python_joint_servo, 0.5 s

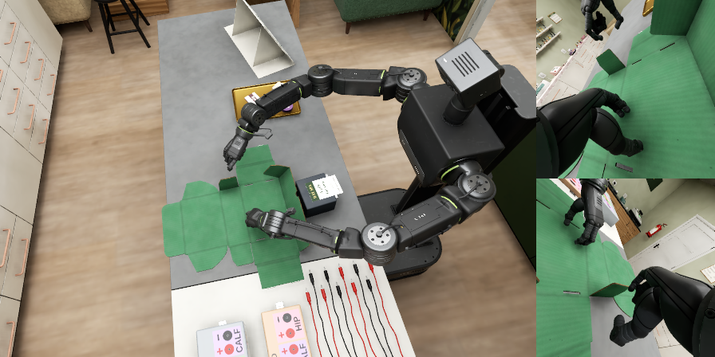R joints 78 33 -74 63 91 -44 -32, 708 -156 85, 28 6 -96, 61 76 23, 29, tips 13 11 91, 13 68 91, 5 37 62, -8 34 55, -18 33 50. L joints 88 21 -103 57 112 -43 -28, 661 61 15, 1 0 -100, -58 82 -1, 49, tips 13 -8 104, 20 -69 105, 5 -70 105, -8 -34 55, -17 -33 50. Torso joints 610. Base. Camera 679 547 1156, -6 -50 -86, -98 20 -4
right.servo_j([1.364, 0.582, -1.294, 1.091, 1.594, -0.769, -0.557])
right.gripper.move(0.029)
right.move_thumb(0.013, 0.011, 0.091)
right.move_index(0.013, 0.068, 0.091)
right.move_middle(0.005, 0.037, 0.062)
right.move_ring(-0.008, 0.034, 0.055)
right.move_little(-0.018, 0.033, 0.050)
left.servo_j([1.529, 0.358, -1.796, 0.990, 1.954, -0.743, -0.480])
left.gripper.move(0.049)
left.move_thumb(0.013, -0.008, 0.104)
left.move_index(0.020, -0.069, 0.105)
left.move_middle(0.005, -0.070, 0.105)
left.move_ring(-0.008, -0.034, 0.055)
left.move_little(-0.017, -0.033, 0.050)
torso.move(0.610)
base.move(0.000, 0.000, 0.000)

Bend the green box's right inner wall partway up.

right.servo_j([1.175, 0.828, -1.173, 1.134, 1.870, -0.821, -0.781])
right.move_thumb(0.013, 0.011, 0.090)
right.move_middle(0.005, 0.037, 0.063)
right.move_ring(-0.009, 0.034, 0.055)
right.move_little(-0.018, 0.032, 0.050)
left.servo_j([1.496, 0.347, -1.793, 0.959, 1.960, -0.737, -0.509])
left.gripper.move(0.034)
left.move_thumb(0.012, -0.014, 0.105)
left.move_index(0.020, -0.068, 0.105)
left.move_middle(0.005, -0.071, 0.107)
